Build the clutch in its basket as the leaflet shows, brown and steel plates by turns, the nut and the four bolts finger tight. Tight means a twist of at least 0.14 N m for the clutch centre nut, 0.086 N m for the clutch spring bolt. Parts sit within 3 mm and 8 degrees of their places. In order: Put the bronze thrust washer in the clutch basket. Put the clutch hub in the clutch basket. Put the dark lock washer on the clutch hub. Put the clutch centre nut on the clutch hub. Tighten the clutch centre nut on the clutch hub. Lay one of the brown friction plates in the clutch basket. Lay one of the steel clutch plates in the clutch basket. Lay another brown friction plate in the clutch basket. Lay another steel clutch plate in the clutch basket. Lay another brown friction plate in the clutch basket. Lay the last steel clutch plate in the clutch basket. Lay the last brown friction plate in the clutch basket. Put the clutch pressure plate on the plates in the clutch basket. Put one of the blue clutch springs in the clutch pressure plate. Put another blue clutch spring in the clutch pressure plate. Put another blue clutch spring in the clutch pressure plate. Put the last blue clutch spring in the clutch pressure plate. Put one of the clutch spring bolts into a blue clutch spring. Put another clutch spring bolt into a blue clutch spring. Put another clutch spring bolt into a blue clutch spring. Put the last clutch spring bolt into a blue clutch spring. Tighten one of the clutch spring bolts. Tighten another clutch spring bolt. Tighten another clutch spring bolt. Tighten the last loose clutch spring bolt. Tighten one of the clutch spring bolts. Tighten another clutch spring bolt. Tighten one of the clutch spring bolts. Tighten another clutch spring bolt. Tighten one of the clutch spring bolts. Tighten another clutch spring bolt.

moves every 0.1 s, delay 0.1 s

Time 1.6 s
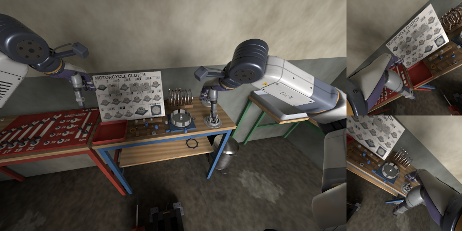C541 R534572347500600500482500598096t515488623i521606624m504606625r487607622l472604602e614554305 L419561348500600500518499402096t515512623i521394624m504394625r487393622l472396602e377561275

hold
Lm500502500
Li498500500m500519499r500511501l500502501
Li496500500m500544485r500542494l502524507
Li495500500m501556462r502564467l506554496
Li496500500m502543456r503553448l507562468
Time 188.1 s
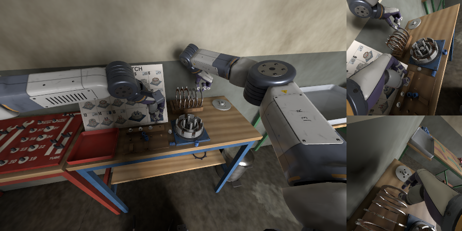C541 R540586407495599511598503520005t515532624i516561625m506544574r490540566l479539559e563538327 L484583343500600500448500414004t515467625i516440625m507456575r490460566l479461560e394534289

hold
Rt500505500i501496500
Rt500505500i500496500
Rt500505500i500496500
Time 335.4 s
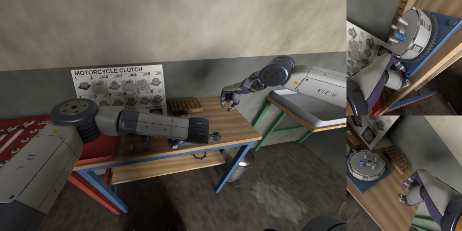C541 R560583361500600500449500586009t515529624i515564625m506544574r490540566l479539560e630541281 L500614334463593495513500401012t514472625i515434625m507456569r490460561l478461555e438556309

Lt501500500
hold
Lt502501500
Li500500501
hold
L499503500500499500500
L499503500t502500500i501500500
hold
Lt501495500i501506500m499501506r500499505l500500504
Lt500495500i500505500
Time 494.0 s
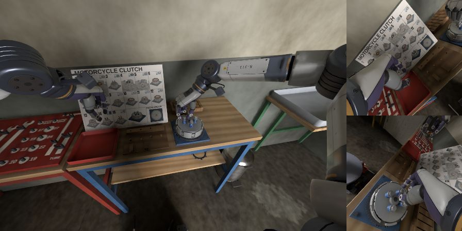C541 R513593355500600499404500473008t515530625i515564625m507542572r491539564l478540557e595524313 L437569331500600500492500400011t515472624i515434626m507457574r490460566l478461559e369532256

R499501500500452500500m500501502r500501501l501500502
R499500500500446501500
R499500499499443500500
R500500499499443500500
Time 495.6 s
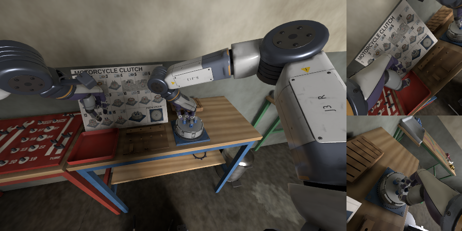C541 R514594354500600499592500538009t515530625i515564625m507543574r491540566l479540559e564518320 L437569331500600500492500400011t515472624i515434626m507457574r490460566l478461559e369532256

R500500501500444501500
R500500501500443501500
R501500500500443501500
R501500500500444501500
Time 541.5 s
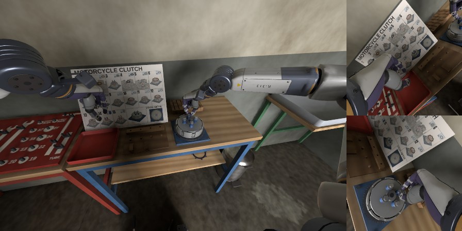C541 R519593363500600500425500566001t515534624i516557625m507544572r490540564l479539558e608531306 L437569331500600500492500400011t515472624i515434626m507457574r490460566l478461559e369532255

Ri502488496m500500497r500500497
Rt501512496i502486495m500500497l500500498
Rt501513496i502485495m500500497r500500497l500500498
R500501500500505500500t501514495m500500497l500501498
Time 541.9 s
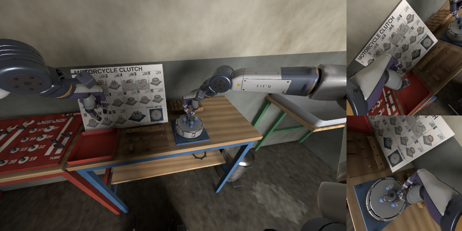C541 R519593363500600500425500566001t515534624i516556626m507544568r490540561l479539555e608531306 L437569331500600500492500400011t515472624i515434626m507457574r490460566l478461559e369532255

R500501499500518499500m500500497r500501497l501501498
R500502499500528499500
R500502499500533499500i503485494m500500497r500501498l500501498
R500502499500534500500
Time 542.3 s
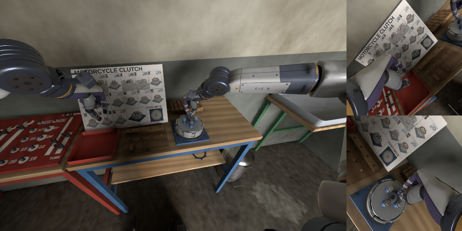C541 R519593363500600500452500587001t514535624i516556626m507544565r490541558l479540553e605526307 L437569331500600500492500400011t515472624i515434626m507457574r490460566l478461559e369532256

R500502499500534500500
R500501499499534500500t504514496m500501499r500501499l500501499e475486511
R500501499499534499500
R500502499499534499500
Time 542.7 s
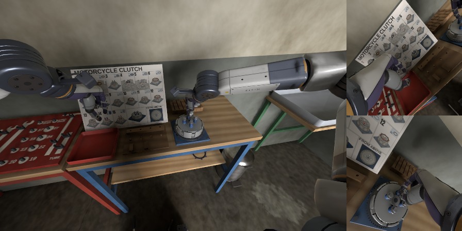C541 R519593362499600500492500600001t513535624i517556626m507545563r490541557l478541552e599523309 L437569331500600500492500400011t515472624i515434626m507457574r490460566l478461559e369532255

R500501499500534499500t505515495r499501499
R499501499500534499500
R499502499499534500500e466492511
R499501499499534500500
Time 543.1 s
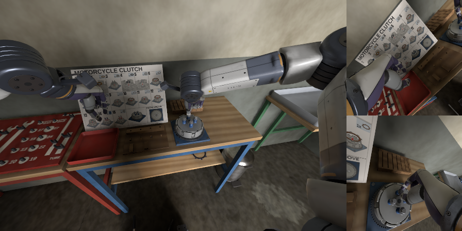C541 R519593362500600500546500589001t513534624i517556626m507545563r490542556l478542551e583518315 L437569331500600500492500400011t515472624i515434626m507457574r490460566l478461559e369532256

R499501499499534499500t506514496i501487495r500501500
R499501499499531499500
R499501499499522500500
R499501499499515500500t507515495
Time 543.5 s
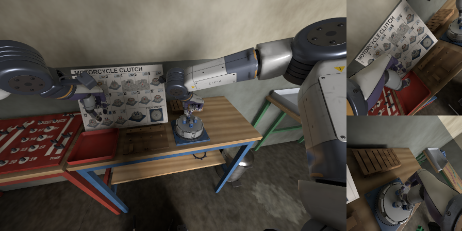C541 R520593362500600500576500565001t513534624i516556626m507545563r490543556l478542551e574518318 L437569331500600500492500400011t515472624i515434626m507457574r490460566l478461559e369532255

R499501499500511500500
R499501499500511500500
R499501499499511500500
R499501499499511500500
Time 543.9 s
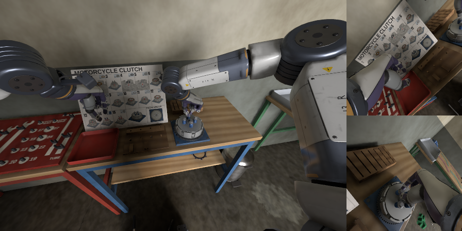C541 R519593362500600500586500551001t514535624i516556626m507545563r490543556l478542551e570519319 L437569331500600500492500400011t515472624i515434626m507457574r490460566l478461559e369532256

R499501499500511500500
R499501500500511500500
R499501500499511500500
R499501500499512500500
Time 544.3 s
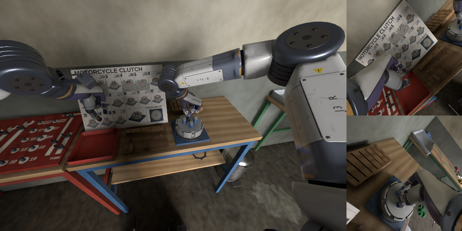C541 R519594362500600500593500536001t514535624i516556626m507545563r490543556l478542551e567520320 L437569331500600500492500400011t515472624i515434626m507457574r490460566l478461559e369532256

R499501500500512500500
R499501499500515500500
R500500500500497500500t508515495
hold
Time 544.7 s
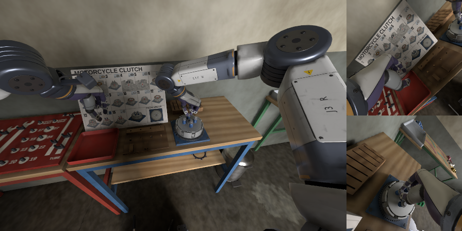C541 R519594362501600500597499524001t514535624i516556626m507545563r490543556l478542551e564521321 L437569331500600500492500400011t515472624i515434626m507457574r490460566l478461559e369532255

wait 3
Rt504509497i501492497
Rt501501500i500499500
Rt500498500i500502500
Rt500496500i499504500
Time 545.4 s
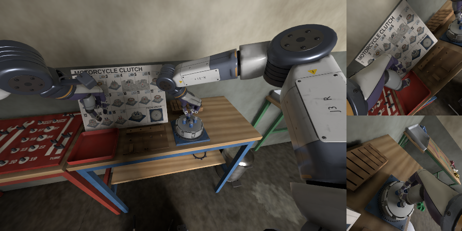C541 R519593362501600500596499529002t515533624i516557626m507545563r490543556l478542551e565521321 L437569331500600500492500400011t515472624i515434626m507457574r490460566l478461559e369532256

Rt500494500i499508500m500500502r500499501l500499501
Rt500494500i499508499m500501504r500498504l500500503
Rt500498500i499505499m500499505r500499503l500499504
Ri500502500m500498507r500499507l501497504
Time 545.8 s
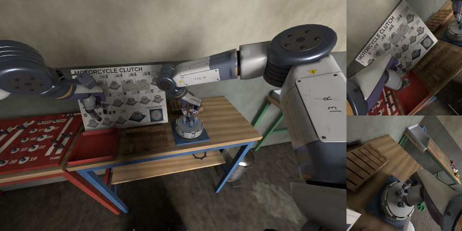C541 R519593362500600500596500528012t514528624i515564625m507546566r490541559l478541553e565521321 L437569331500600500492500400011t515472624i515434626m507457574r490460566l478461559e369532255

Rl501498504
Ri500499500m499499505l501499503
R500498500i500499500r500500502l500500503
R500494500r500500502
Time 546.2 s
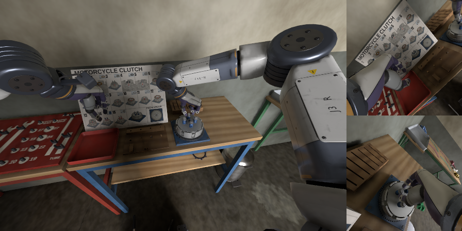C541 R519593362501600500596500528011t515528624i515565625m506543573r490541564l479539558e565520321 L437569331500600500492500400011t515472624i515434626m507457574r490460566l478461559e369532255

R500491500m500500501
R500489500
R500491499500496500500
R500494497500489500500
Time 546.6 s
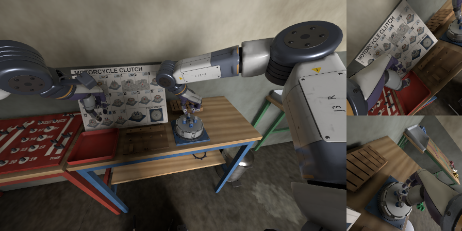C541 R519590362500600500596500529011t515528624i515565626m506543574r490541566l478539559e566519320 L437569331500600500492500400011t515472624i515434626m507457574r490460566l478461559e369532255

R501498494500479500500l501500500
R501499491500467500500
R501499489500459500500e533492487
R502499487500456500500
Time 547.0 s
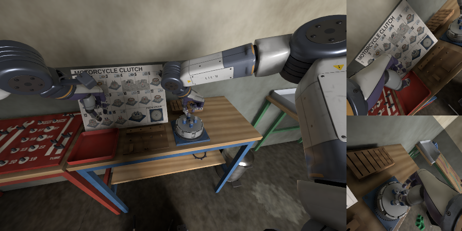C541 R520589359501600500574500568011t515528624i515565626m506543574r490541566l479539559e576516316 L437569331500600500492500400011t515472624i515434626m507457574r490460566l478461559e369532255

R502499487500456501500
R501499488499456501500
R501499488499456500500
R501499488500458500500e542512481
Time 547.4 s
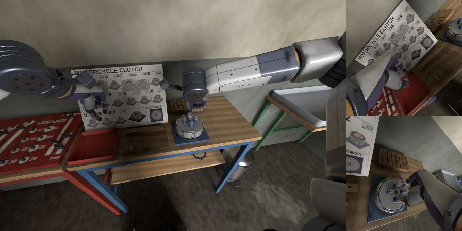C541 R520588353501600499518500598011t515528624i515565626m506543574r490541566l479539559e594518310 L437569331500600500492500400011t515472624i515434626m507457574r490460566l478461559e369532255

R501500489500461501500e538513481
R501503491500468501500e530514485
R502506494500478501500e520513490
R501509497500488500500
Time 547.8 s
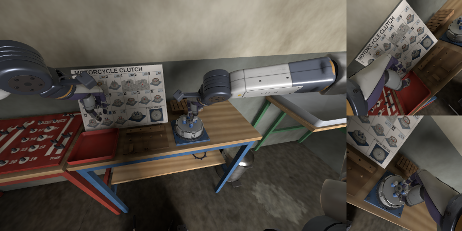C541 R520589350500600500472500596011t515528624i515565626m506543574r490541566l479539559e606523304 L437569331500600500492500400011t515472624i515434626m507457574r490460566l478461559e369532256

R500510499500495500500
R500508500
R500506500
hold
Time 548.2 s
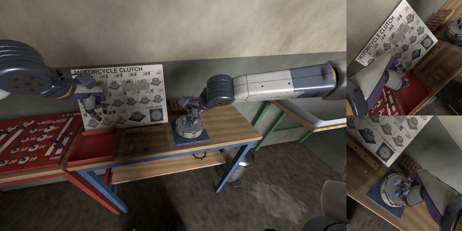C541 R521592349500600500468500595011t515528624i515565626m506543574r490541566l479539559e608525304 L437569331500600500492500400011t515472624i515434626m507457574r490460566l478461559e369532255

hold
hold
Rt500505500i500494500
hold
Ri500494500
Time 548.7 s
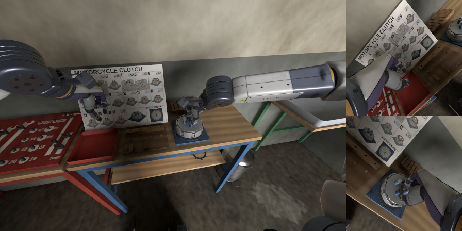C541 R521593349500600500468500595007t515530624i515563626m506543574r490541566l479539559e607526304 L437569331500600500492500400011t515472624i515434626m507457574r490460566l478461559e369532255

Rt501504500i501494500
Rt501499500i501494500
Rt500499500i501493500
Rt501505499i501494498
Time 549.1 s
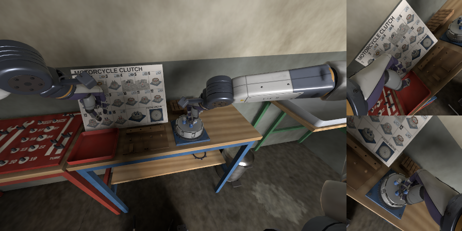C541 R521593349500600500468500595003t515532625i516557626m506543574r490541566l479539559e607525304 L437569331500600500492500400011t515472624i515434626m507457574r490460566l478461559e369532256

Rt501511497i502490495m500500498r500500497l500500498
Rt501516495i502486493m500500497
Rm500500497r500500497l501500497
Rm500500497r500500497l501501497
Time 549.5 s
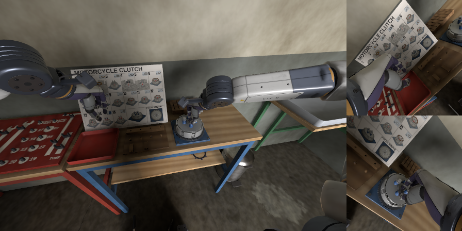C541 R521593349500600500468500595001t515534624i516556625m506543572r490541564l479539558e607525304 L437569331500600500492500400011t515472624i515434626m507457574r490460566l478461559e369532255

Rt502514496m500500497
Rm500500497r500500497l500500498
Rm500500497r500500497l500500498
hold
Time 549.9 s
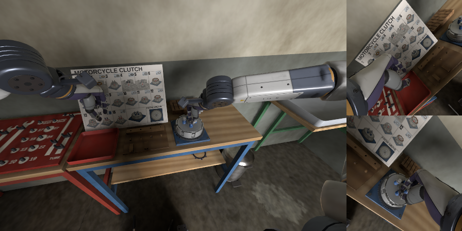C541 R521593349500600500468500595001t515534624i516556625m506543568r490540560l479540554e607525304 L437569331500600500492500400011t515472624i515434626m507457574r490460566l478461559e369532255

Rm500500497r500501497l500501498
R500500500500510500500
R501500500499522500500
R500500499499537500500m500501498r500501498l500501499
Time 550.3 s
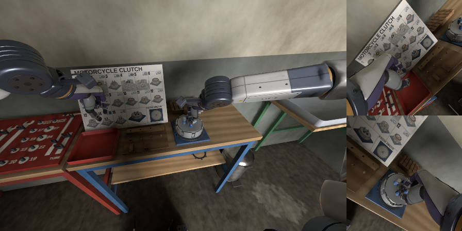C541 R521593349500600500482500598001t515534624i516556625m506544565r490541557l478541552e604524306 L437569331500600500492500400011t515472624i515434626m507457574r490460566l478461559e369532255

R500500499500548500500e456481520
R500500499500553499500
R500500499500555499500
R500500499500556499500e450493518
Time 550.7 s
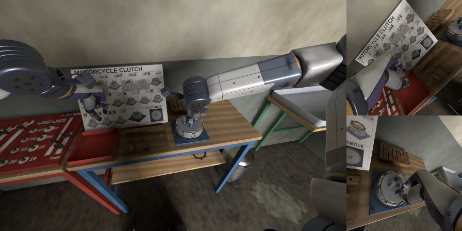C541 R521593349499600500544501590001t515534624i516556625m506545564r490542556l478541551e591519312 L437569331500600500492500400011t515472624i515434626m507457574r490460566l478461559e369532256

R499500499499555499500
R499500499499556499500
R499501499499556500500e464499508
R499501499500555500500e469496504
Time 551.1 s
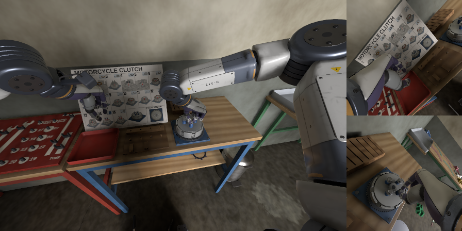C541 R521593349500600500595500530001t515534624i516556625m506545564r490542556l478541551e573518319 L437569331500600500492500400011t515472624i515434626m507457574r490460566l478461559e369532255

R498500500500555500500
R498500500499556500500
R499501500499556500500e495512506
R499501500500555500500
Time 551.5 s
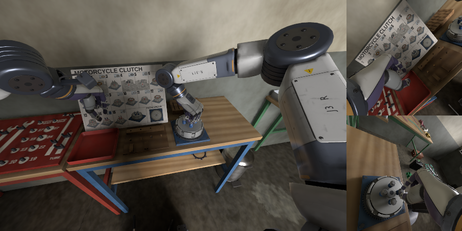C541 R521593348500600500588500452001t515535624i516557625m506545564r490542556l478541551e563520321 L437569331500600500492500400011t515472624i515434626m507457574r490460566l478461559e369532255

R498500501500554501500
R499500501500555501500
R499501501500555501500
R499501501500556500500
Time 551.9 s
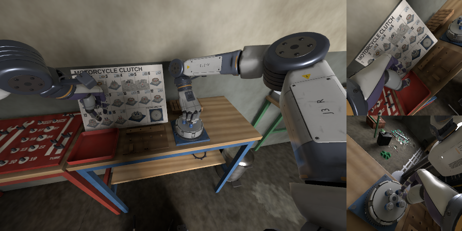C541 R520593348500600500528500404001t515535624i516557625m506545564r490542556l478541551e567524322 L437569331500600500492500400011t515472624i515434626m507457574r490460566l478461559e369532255

R499500501500556500500
R500501501500556501500e547505487
R500501502500555501500e550508484
R500500502500555500500i502486495m500500499r499501500l500501499
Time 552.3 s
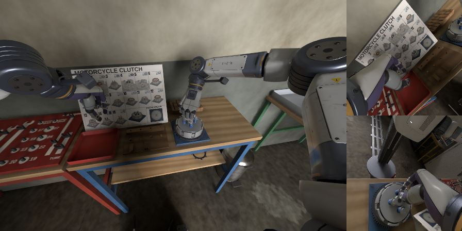C541 R520593349500600500441500419001t516535624i516556625m506545564r490542556l478541551e587526317 L437569331500600500492500400011t515472624i515434626m507457574r490460566l478461559e369532256

R500501501500554500500e546501475
R500501501500548500500e541504476
R501500501500537501500e530505481
R500500501500522501500
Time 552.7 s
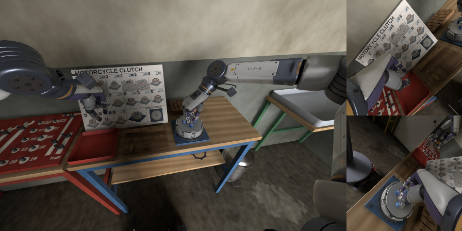C541 R520593349500600499403500474001t515535624i516556625m506545563r489543556l478542551e603527308 L437569331500600500492500400011t515472624i515434626m507457574r490460566l478461559e369532256

R500500501501509500500
hold
hold
Rt500514495i502487495
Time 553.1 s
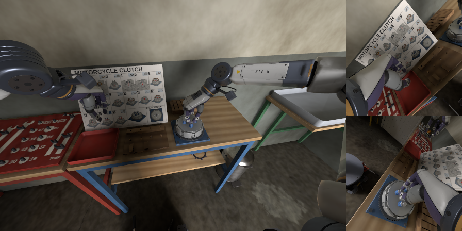C541 R520593349500600500402500482001t515535624i516556625m506545563r489543556l478542551e605527307 L437569331500600500492500400011t515472624i515434626m507457574r490460566l478461559e369532256

Rt500509497i501492497
Rt500501500i500498500
Rt500498500i500502500
Rt500496500i499504500
Rt500495500i499506499m500500502r500499501l500499501
Rt500495500i499507499m500498504r500500503l501497503
Rt500499500i500504500m500499507r500499504l501497504
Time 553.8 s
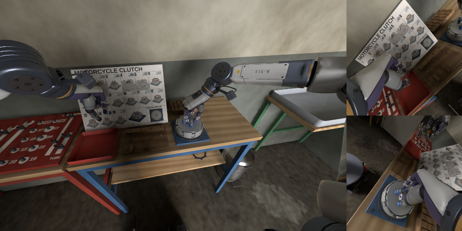C541 R520593349500600500402500482008t515530624i515561625m506545564r489542557l478542551e605527307 L437569331500600500492500400011t515472624i515434626m507457574r490460566l478461559e369532255

Rm500500504r501497505l501499504
Rm500500503r500498506l500500503
Rm500500502r500499505
R500500500500495500500l500500502
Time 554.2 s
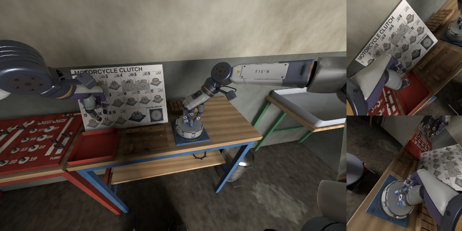C541 R520593349500600500402500482009t515530624i516565626m507543569r490540563l478540556e605527307 L437569331500600500492500400011t515472624i515434626m507457574r490460566l478461559e369532255

R500500499500484500500m500500502r500500502
R500501500500470500500m500500502l501500502
R499501500500456500500m500500502
R499501500500447500500m500500502
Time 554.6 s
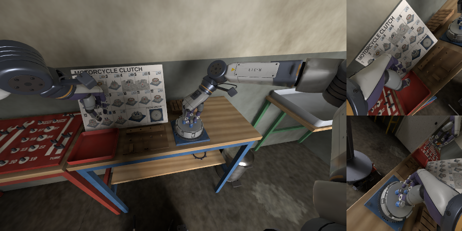C541 R520593349500600500417500445009t515530624i516564626m507543572r490540566l478540558e598530313 L437569331500600500492500400011t515472624i515434626m507457574r490460566l478461559e369532256

R499500500499444500500m500500502l500500501
R499500499500443499500
R499500499500444499500e456501517
R500500499500443499500
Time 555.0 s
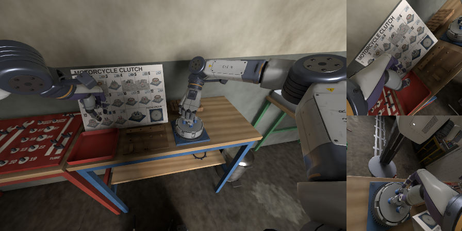C541 R520593349499600500473500404009t515530624i516564626m507543574r490540566l478540559e585533320 L437569331500600500492500400011t515472624i515434626m507457574r490460566l478461559e369532255

R500500499500443499500l501499501e463494508
R500500500500443499500e466483502
R501500500500443499500e470474497
R501499500501443499500e479474494
